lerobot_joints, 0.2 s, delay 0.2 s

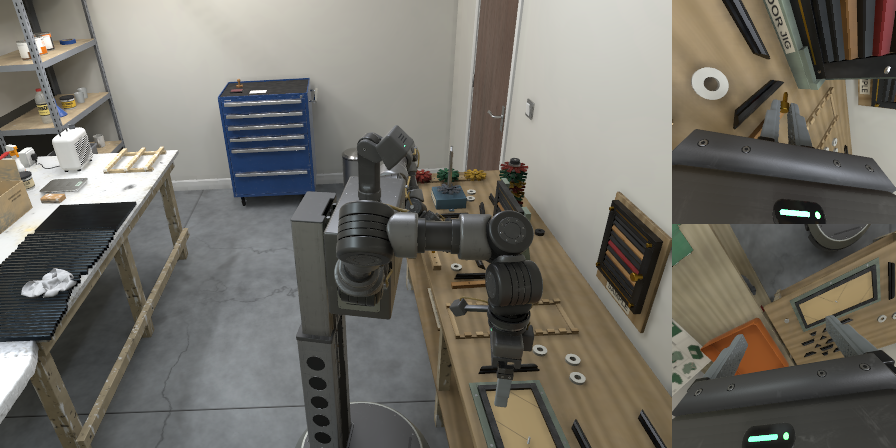R joints -5 140 7 97 -81 49 107, 378 -537 1279, 0 0 -100, 0 100 0, 110. L joints 13 92 -83 133 35 -37 -50, 353 474 878, 73 2 -68, 61 -48 63, 12. Torso joints 767. Base. Camera 267 -1260 2001, -21 84 -49, 97 22 -5
{"right_j1.pos": -5.3, "right_j2.pos": 139.9, "right_j3.pos": 6.9, "right_j4.pos": 97.0, "right_j5.pos": -80.5, "right_j6.pos": 48.9, "right_j7.pos": 106.9, "right_grip.pos": 100, "left_j1.pos": 13.0, "left_j2.pos": 92.0, "left_j3.pos": -83.3, "left_j4.pos": 132.7, "left_j5.pos": 34.7, "left_j6.pos": -36.6, "left_j7.pos": -50.1, "left_grip.pos": 11, "t1.pos": 766.9, "forward.pos": 0.0, "left.pos": 0.0, "turn_left.pos": 0.0}

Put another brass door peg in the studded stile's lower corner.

{"right_j1.pos": -5.3, "right_j2.pos": 139.9, "right_j3.pos": 6.9, "right_j4.pos": 97.0, "right_j5.pos": -80.5, "right_j6.pos": 48.9, "right_j7.pos": 106.9, "right_grip.pos": 100, "left_j1.pos": 13.1, "left_j2.pos": 85.2, "left_j3.pos": -82.4, "left_j4.pos": 130.9, "left_j5.pos": 42.8, "left_j6.pos": -41.7, "left_j7.pos": -75.1, "left_grip.pos": 0, "t1.pos": 766.9, "forward.pos": -0.1, "left.pos": 0.0, "turn_left.pos": 0.0}
